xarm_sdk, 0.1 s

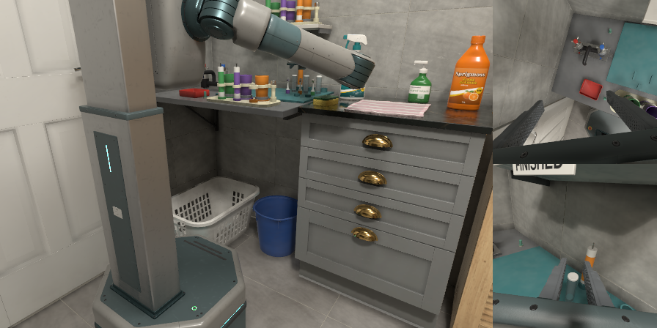R 774 -110 1010, 76 60 -26, 62 -78 0, 34. L 497 262 1335, 7 31 -95, 42 -87 -25, 128. Base. Camera -654 -836 1093, 76 55 -35, 58 -81 -1
right.set_servo_cartesian([773.9, -110.0, 1010.2, -179.6, -75.1, 38.0])
right.set_gripper_position(224)
left.set_servo_cartesian([497.3, 261.8, 1334.7, -165.0, -11.3, 22.8])
left.set_gripper_position(850)
base.move(0.0, 0.0, 0.0)

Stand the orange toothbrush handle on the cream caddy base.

right.set_servo_cartesian([827.0, -112.0, 997.6, -180.3, -75.7, 31.2])
left.set_servo_cartesian([497.1, 261.9, 1334.7, -165.1, -11.3, 22.9])
